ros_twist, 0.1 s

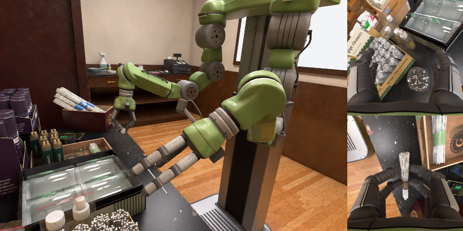R 522 -227 94, 15 3 -99, 97 -17 14, 14, tips 18 -15 145, 18 15 144, -18 14 145, -18 -15 145. L 609 317 209, 72 -28 -64, -64 -64 -43, 126, tips 18 74 147, 18 -74 147, -18 -74 147, -18 74 147. Camera 760 623 441, -49 -82 -31, -86 50 5

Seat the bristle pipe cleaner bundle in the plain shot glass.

right_twist: {linear: {x: 0.070, y: 0.012, z: 0.149}, angular: {x: 0.82, y: -0.37, z: -0.45}}
right_gripper: {position: 0.000}
right_thumb: {thumb_x: 0.000, thumb_y: 0.000, thumb_z: 0.000}
right_index: {index_x: 0.000, index_y: 0.000, index_z: 0.000}
right_middle: {middle_x: 0.000, middle_y: 0.000, middle_z: 0.000}
right_ring: {ring_x: 0.000, ring_y: 0.000, ring_z: 0.000}
left_twist: {linear: {x: 0.000, y: 0.000, z: 0.000}, angular: {x: 0.00, y: 0.00, z: 0.00}}
left_gripper: {position: 0.126}
left_thumb: {thumb_x: 0.000, thumb_y: 0.000, thumb_z: 0.000}
left_index: {index_x: 0.000, index_y: 0.000, index_z: 0.000}
left_middle: {middle_x: 0.000, middle_y: 0.000, middle_z: 0.000}
left_ring: {ring_x: 0.000, ring_y: 0.000, ring_z: 0.000}
